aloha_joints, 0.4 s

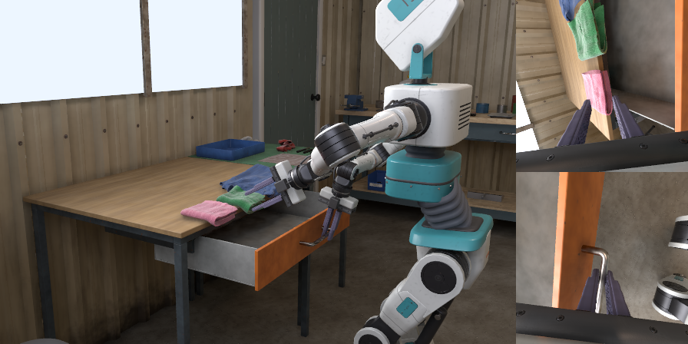R joints 49 15 -89 105 34 -91 -1, 364 0 683, 26 0 -97, -97 0 -26, 14. L joints 68 82 -103 137 -6 -56 5, 481 314 871, 87 1 -50, -50 0 -87, 43. Torso joints 316. Base. Camera -344 1608 1303, 52 -83 -22, -85 -53 0
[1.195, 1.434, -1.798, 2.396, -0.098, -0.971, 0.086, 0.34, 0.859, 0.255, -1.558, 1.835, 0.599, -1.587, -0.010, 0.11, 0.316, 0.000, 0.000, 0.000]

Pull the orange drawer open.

[1.196, 1.435, -1.798, 2.398, -0.097, -0.971, 0.085, 0.34, 0.833, 0.262, -1.560, 1.857, 0.625, -1.594, 0.011, 0.00, 0.316, 0.000, 0.000, 0.000]
